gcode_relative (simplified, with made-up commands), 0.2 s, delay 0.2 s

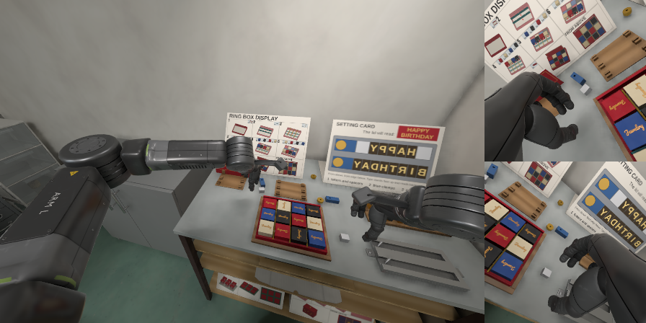R 429 -205 172, 0 0 -100, 100 -1 0, 54, tips 15 12 124, 24 81 126, 7 81 125, -10 40 66, -21 39 60. L 543 101 139, 2 0 -100, -100 1 -2, 22, tips 15 -27 125, 24 -64 126, 7 -64 126, -10 -40 66, -21 -39 60. Base. Head 15 31. Camera 115 22 545, 79 22 -58, 26 -97 -2

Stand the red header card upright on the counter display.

T2 G91 G1 X35.9 Y26.1 Z-0.3 A0.0 B-0.5 C-0.1 S11.7
T2 M100 (thumb) 0.5 -4.3 -1.0
T2 M100 (index) 0.0 1.2 -0.5
T2 M100 (middle) -0.5 1.3 -1.0
